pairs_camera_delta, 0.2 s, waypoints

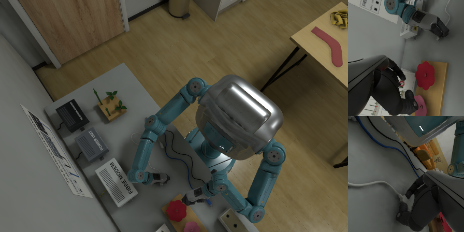R -70 374 1337, 8 56 82, 99 -17 2, 5, tips 18 32 107, 18 60 109, 6 45 62. L 95 427 1162, 0 73 69, 99 -10 11, 16, tips 17 -25 106, 17 -69 107, 6 -44 74. Base. Camera 2182, 6 -37 -93

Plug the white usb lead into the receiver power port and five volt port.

R: position x=+0 y=+0 z=+0 rotation rx=+0.0 ry=+0.0 rz=+0.1 grip=-5 thumb thumb_x=+0 thumb_y=+4 thumb_z=-2 index index_x=+1 index_y=-5 index_z=-3 middle middle_x=+0 middle_y=+0 middle_z=+0 | L: position x=+0 y=+0 z=+0 rotation rx=+0.5 ry=-0.3 rz=-0.1 grip=+1 thumb thumb_x=+0 thumb_y=+1 thumb_z=+0 index index_x=+0 index_y=+0 index_z=+0 middle middle_x=+0 middle_y=+0 middle_z=+0 | base forward=+0 left=+0 turn_left=+0.0
